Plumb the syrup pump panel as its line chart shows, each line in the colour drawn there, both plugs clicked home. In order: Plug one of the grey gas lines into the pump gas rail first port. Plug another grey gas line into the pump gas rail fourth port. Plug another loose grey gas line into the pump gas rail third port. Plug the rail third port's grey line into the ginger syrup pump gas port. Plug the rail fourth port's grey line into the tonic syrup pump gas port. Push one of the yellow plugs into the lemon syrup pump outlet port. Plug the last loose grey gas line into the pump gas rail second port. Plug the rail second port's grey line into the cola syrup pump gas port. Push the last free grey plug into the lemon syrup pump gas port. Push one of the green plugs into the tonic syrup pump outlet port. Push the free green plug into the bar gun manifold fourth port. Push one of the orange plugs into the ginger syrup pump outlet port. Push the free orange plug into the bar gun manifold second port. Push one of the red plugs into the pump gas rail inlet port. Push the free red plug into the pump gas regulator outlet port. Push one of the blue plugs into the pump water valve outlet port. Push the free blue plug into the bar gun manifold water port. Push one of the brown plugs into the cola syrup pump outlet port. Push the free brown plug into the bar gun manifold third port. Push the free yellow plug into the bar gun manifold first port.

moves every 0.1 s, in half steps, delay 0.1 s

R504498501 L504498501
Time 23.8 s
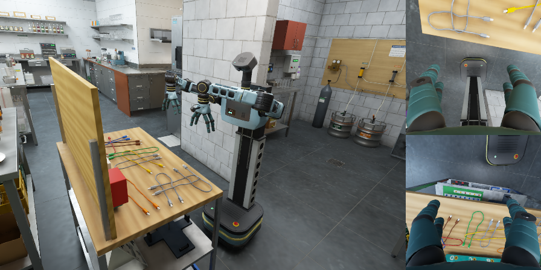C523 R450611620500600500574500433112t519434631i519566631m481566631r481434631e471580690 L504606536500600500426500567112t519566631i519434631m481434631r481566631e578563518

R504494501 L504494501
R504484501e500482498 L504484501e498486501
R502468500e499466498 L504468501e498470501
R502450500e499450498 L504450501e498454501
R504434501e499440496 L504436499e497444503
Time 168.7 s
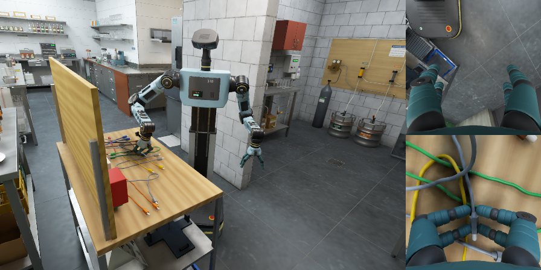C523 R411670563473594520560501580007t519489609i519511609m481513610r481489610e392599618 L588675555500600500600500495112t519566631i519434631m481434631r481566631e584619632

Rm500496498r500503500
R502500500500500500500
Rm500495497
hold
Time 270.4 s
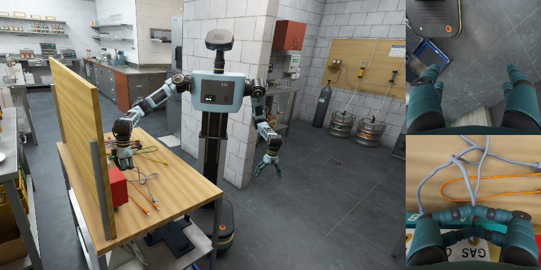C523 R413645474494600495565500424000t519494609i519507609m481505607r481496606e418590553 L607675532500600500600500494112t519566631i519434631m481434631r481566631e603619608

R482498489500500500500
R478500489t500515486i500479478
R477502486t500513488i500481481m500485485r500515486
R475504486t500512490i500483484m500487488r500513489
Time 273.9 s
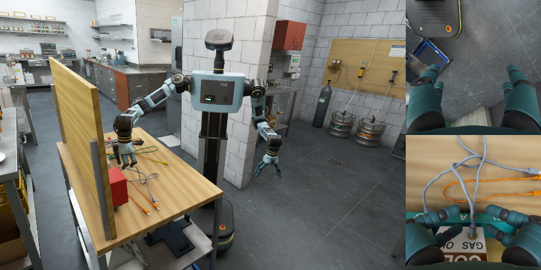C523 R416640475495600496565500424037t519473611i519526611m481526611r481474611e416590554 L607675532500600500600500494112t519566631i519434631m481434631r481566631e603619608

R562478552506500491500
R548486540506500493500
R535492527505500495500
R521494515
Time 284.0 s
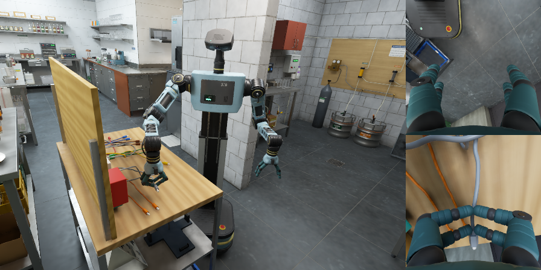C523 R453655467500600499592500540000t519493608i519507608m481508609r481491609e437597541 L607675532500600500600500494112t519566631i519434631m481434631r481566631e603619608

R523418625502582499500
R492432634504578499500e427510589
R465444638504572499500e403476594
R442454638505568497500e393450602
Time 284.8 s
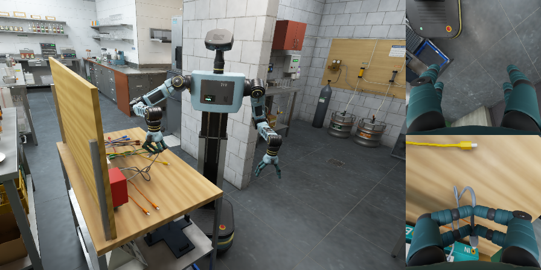C523 R442637507501600498591499459000t519493608i519507608m481508609r481491609e409592573 L607675532500600500600500494112t519566631i519434631m481434631r481566631e603619608

R354518533504558499500e461428567
R350524517502554500500e476446550
R352526508502550500500
R370528493500538502500
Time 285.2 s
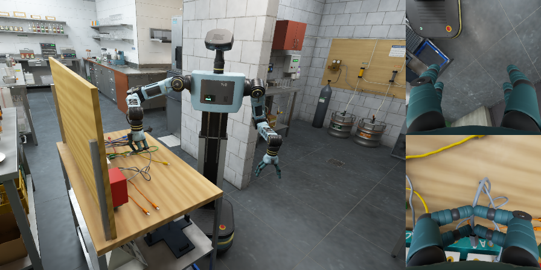C523 R419640512501600500573499431000t519493608i519507608m481508609r481491609e401580585 L607675532500600500600500494112t519566631i519434631m481434631r481566631e603619608

R392526480500524502500
R420524473500512502500
R443520470
R465514475
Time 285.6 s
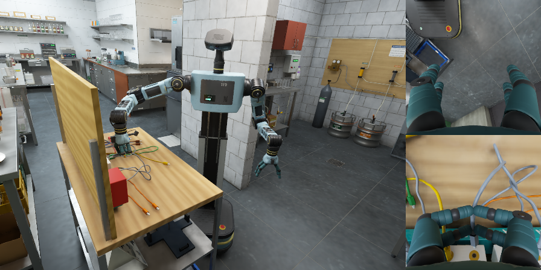C523 R401644508502600500562499421000t519493608i519507608m481508609r481491609e401581585 L607675532500600500600500494112t519566631i519434631m481434631r481566631e603619608

R479508483
R492504492
Rt500513488i500481481m500480480r500520480
R500500500t500511491i500484486m500483485r500517485
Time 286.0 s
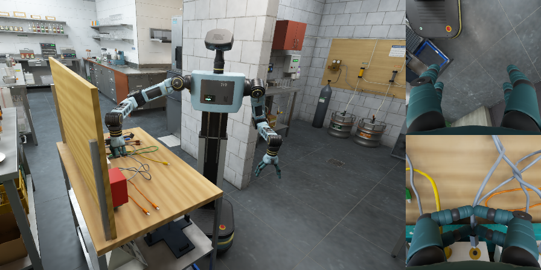C523 R397646505501600500562499421000t519493608i519507608m481508609r481491609e403584582 L607675532500600500600500494112t519566631i519434631m481434631r481566631e603619608

Rt500508494i500487490m500487490r500513490
Rt500507495i500489492m500489492r500511492
hold
Rr500512491
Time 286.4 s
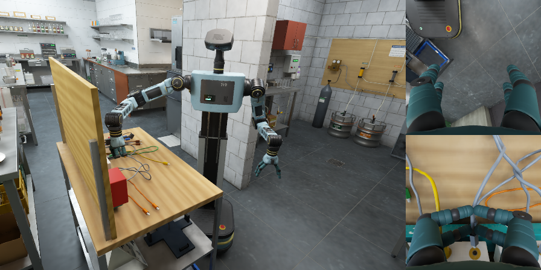C523 R397646505501600500562499421000t519493608i519507609m481508609r481490609e403584581 L607675532500600500600500494112t519566631i519434631m481434631r481566631e603619608

hold
R504496501
hold
hold
R501498502
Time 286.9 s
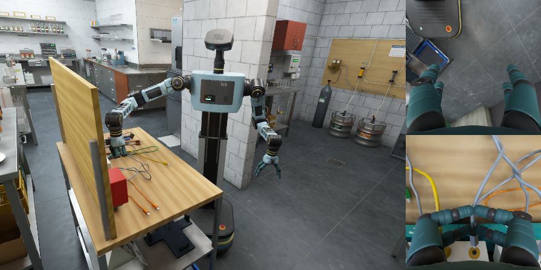C523 R397646505501600500562499421000t519493608i519507609m481508609r481490610e403584581 L607675532500600500600500494112t519566631i519434631m481434631r481566631e603619608

hold
hold
hold
hold
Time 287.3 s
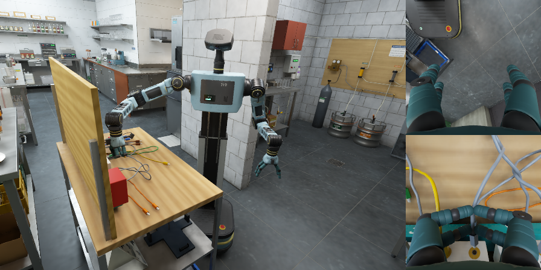C523 R397646505501600499562499421000t519493608i519507609m481508609r481490610e403584582 L607675532500600500600500494112t519566631i519434631m481434631r481566631e603619608

R500498500500502502500
R497494495499506504500
R495492495497508505500
R494494492
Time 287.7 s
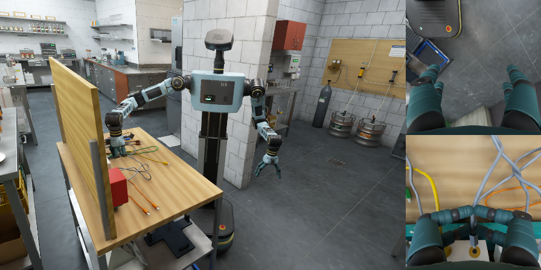C523 R396645505500600499560500420000t519493608i519508609m481508609r481490610e403584581 L607675532500600500600500494112t519566631i519434631m481434631r481566631e603619608

R491498494
R491500494
R491504494
R491504494
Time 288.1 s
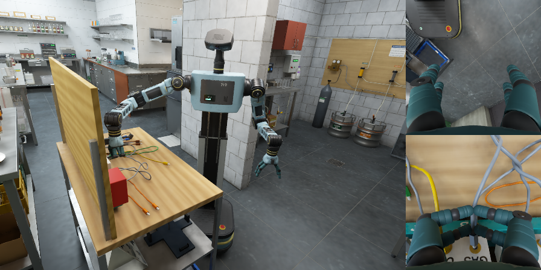C523 R395645503499600498559499419000t519493608i519508609m481508609r481490610e403585580 L607675532500600500600500494112t519566631i519434631m481434631r481566631e603619608

R491502494
R490500491
R490498491
R488500491t500508494i500487490m500487490r500514489
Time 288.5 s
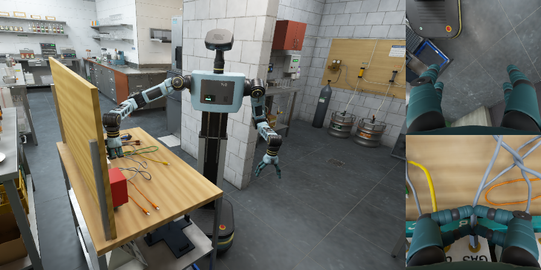C523 R394646502499600498559499419000t519493608i519508609m481508609r481490610e404586579 L607675532500600500600500494112t519566631i519434631m481434631r481566631e603619608

R486498490t500510492i500485487m500485487r500516486
R486500490t500511491i500483485m500483485r500518484
R484498490t500512489i500482482m500482482r500520481
R482500488t500513488i500480480m500480480r500521479
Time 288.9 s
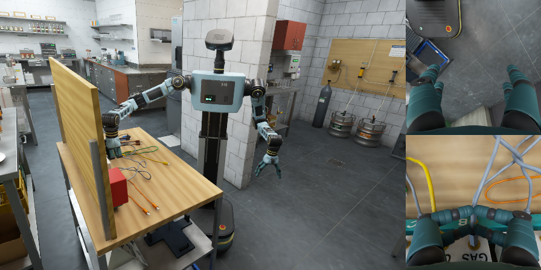C523 R392646501499600498559499419000t519493608i519507609m481508609r481490610e405587577 L607675532500600500600500494112t519566631i519434631m481434631r481566631e603619608

R479502487t500514487i500479478m500479478r500522477
R477502484
R479502485
R477500486
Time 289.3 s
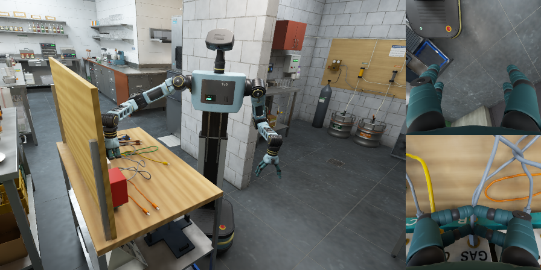C523 R391646500498600498559500419000t519493608i519507609m481508609r481490610e406587575 L607675532500600500600500494112t519566631i519434631m481434631r481566631e603619608

R471500483
R468500480
R493506496
hold
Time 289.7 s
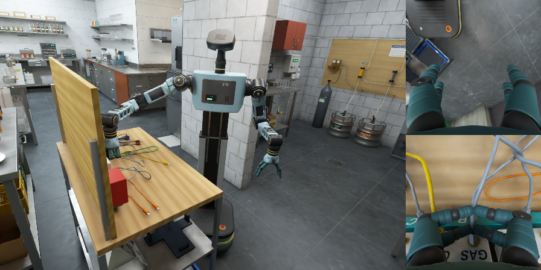C523 R391646500498600498559500420000t519493608i519507609m481508609r481490610e406588574 L608675533500600500600500494112t519566631i519434631m481434631r481566631e603619608

hold
hold
Rm500480479
R491504494
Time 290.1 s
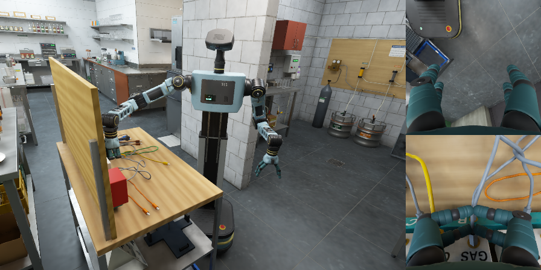C523 R391646500497600497559499419000t519493608i519507609m481508609r481490609e405587576 L607675532500600500600500494112t519566631i519434631m481434631r481566631e603619608

R495504497
R501504502
R505504505
hold
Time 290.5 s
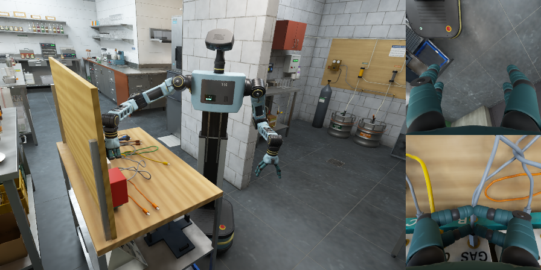C523 R391646500497600497559499419000t519493608i519507609m481508608r481490609e405587576 L607675532500600500600500494112t519566631i519434631m481434631r481566631e603619608

hold
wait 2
Rt500512489i500482481m500482482r500519480
Rt500500497i500495493m500495494r500507492
Rt500486502i500512501m500512501r500490500
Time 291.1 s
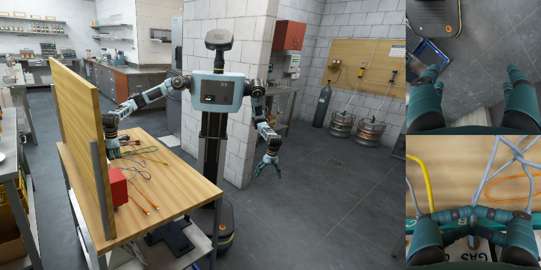C523 R392646500498600498559499419000t519493608i519507609m481508608r481490609e405587577 L607675532500600500600500494112t519566631i519434631m481434631r481566631e603619608

Rt500481502i500519502m500518502r500484501
Rt500480503i500521503m500520503r500482502
Rt500491501i500513502m500512502r500489502
Ri500505501m500505501r500496501
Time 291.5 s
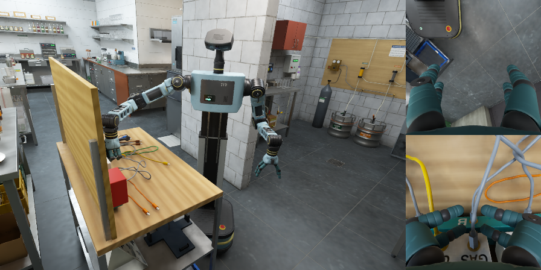C523 R392647500498600498559499419030t519476610i519522610m481522610r481478610e405587577 L607675532500600500600500494112t519566631i519434631m481434631r481566631e603619608

hold
hold
R501496502
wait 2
R503496503
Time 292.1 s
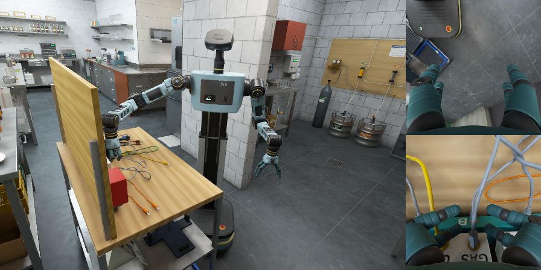C523 R392647500498600498559499419037t519474610i519527611m481526611r481473611e405587577 L607675532500600500600500494112t519566631i519434631m481434631r481566631e603619608

R503494503
R505484503
R507472506
R524462518502500499500
R550456541
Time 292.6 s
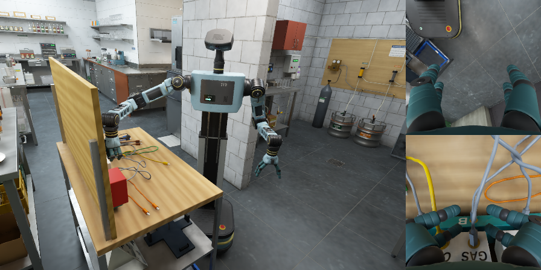C523 R392645500498600498559499419037t519474610i519527611m481526611r481473611e404586577 L607675532500600500600500494112t519566631i519434631m481434631r481566631e603619608

R569460556503500497500
R572468559503500497500
R562478550
R548486538505498497500
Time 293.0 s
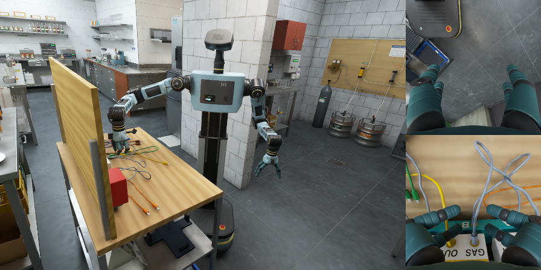C523 R401638508499600499559500419037t519474610i519527611m481526611r481473611e401579585 L607675532500600500600500494112t519566631i519434631m481434631r481566631e603619608

R533492526
R519494515503500497500
hold
hold
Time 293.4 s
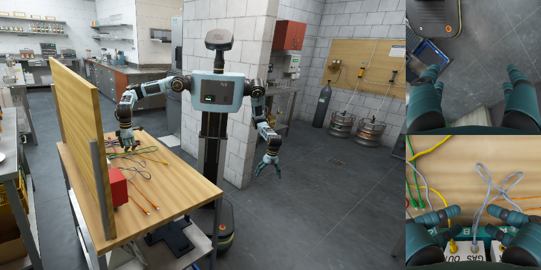C523 R407637512500600501559501420037t519474610i519527611m481526611r481473611e399575588 L607675532500600500600500494112t519566631i519434631m481434631r481566631e603619608

hold
hold
B498498500
B492493500
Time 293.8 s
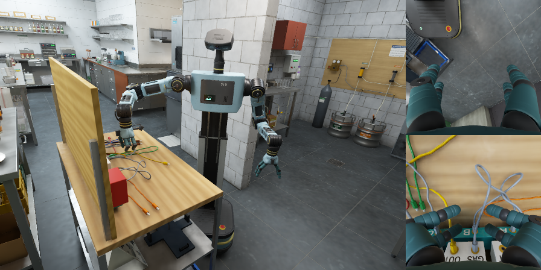C523 R407637513501600501559500419037t519474610i519527611m481526611r481473611e399575588 L607675532500600500600500494112t519566631i519434631m481434631r481566631e603619608

B484486500
B475478500
B467471500
B460465501
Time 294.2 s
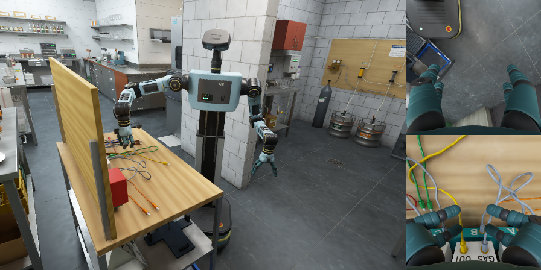C523 R402636520500600501559501419037t519474610i519527611m481526611r481473611e394574595 L601675540500600500600500494112t519566631i519434631m481434631r481566631e598619615

B455460501
B451457501
B449455500
R501500502 B449454500
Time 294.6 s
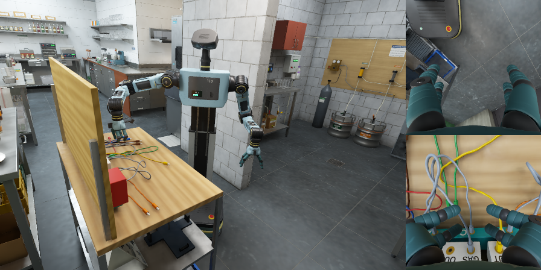C523 R388636538501600501559501419037t519474610i519527611m481526611r481473611e379574613 L587675558500600500600500495112t519566631i519434631m481434631r481566631e583619634

B450455500
B453458501
B457462501
B462467501
